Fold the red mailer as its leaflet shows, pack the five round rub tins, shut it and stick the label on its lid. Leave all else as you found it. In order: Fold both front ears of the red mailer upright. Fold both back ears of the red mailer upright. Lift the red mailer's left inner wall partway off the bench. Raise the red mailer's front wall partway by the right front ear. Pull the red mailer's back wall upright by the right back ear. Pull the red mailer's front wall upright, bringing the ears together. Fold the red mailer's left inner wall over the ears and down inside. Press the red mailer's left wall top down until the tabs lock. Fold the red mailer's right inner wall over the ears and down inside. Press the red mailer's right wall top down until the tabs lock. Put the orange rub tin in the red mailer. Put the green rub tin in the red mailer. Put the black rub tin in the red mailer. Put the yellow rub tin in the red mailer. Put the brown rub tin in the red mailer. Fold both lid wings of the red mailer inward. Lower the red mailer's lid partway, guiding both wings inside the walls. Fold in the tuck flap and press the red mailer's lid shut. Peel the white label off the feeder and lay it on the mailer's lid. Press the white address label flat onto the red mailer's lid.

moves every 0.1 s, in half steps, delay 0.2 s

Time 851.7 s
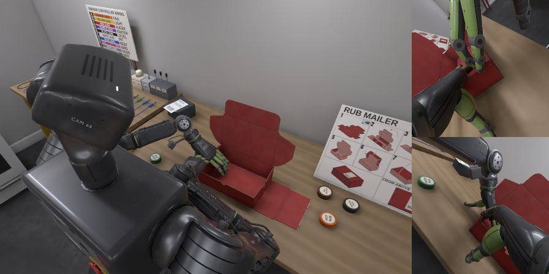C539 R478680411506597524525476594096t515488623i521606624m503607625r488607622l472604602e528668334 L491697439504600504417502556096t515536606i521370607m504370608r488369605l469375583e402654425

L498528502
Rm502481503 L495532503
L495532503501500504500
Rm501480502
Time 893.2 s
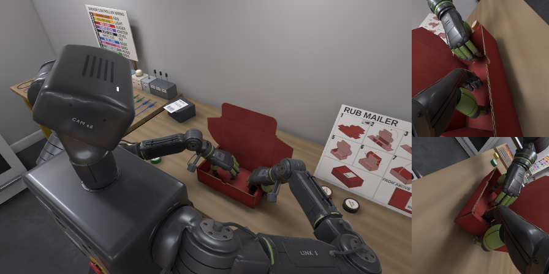C539 R540694402512598513417503556024t516531623i521570625m504570625r487568622l472566610e568637311 L509694426506598520403501525051t515486625i521420625m504420625r488420621l473418609e409659421

Rt501516495m500492498
Rt501517495i500486497r500497499
Rt501518494
Rt502519493i500486496m500492497
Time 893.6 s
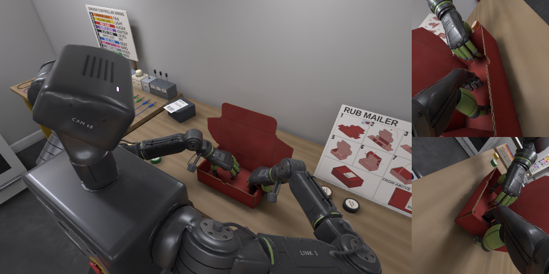C539 R540694402512598513417503556023t515532623i521570625m504569625r487568621l472566610e568637311 L509694426506598520403501525051t515486625i521420626m504420625r488420621l473418609e409659421

Rt502521492i499484495m500490497l500498500
Rt502522492
R502500500
Rt501516495i500489498m501494499l500499500 Li502496500
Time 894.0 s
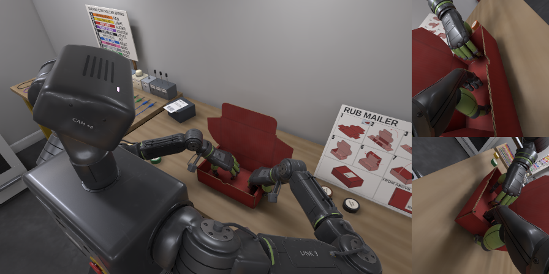C539 R540694401513598513417503556018t515534623i521567625m504566624r487566621l472566610e568637311 L509694425506598520403501525051t515486625i521421626m504420625r488420621l473418609e409659421

Rt501513495i500491498 Li502495500
Rt502516494i500490497
R500498502503500505500t502519492i500488496m500494498r500499500
R502498498510500512500
